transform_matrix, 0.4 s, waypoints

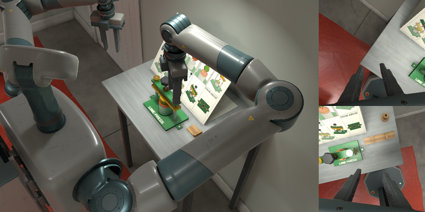R 458 12 287, 1 1 -100, -47 -88 -1, 57. L 492 458 188, 0 0 -100, 61 -79 0, 43. Base. Camera -43 -534 1078, 41 51 -76, 77 -63 -1
right matrix: 0.881 -0.474 0.011 0.458 -0.474 -0.881 0.006 0.012 0.007 -0.011 -1.000 0.287; gripper: 0.057
left matrix: 0.790 0.614 0.002 0.492 0.614 -0.790 -0.001 0.458 0.001 0.002 -1.000 0.188; gripper: 0.043
base: 0.000 0.000 0.000

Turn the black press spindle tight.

right matrix: 0.889 -0.458 0.004 0.456 -0.458 -0.889 -0.002 0.009 0.005 -0.001 -1.000 0.287
left matrix: 0.790 0.614 0.002 0.492 0.614 -0.790 0.000 0.458 0.001 0.001 -1.000 0.188
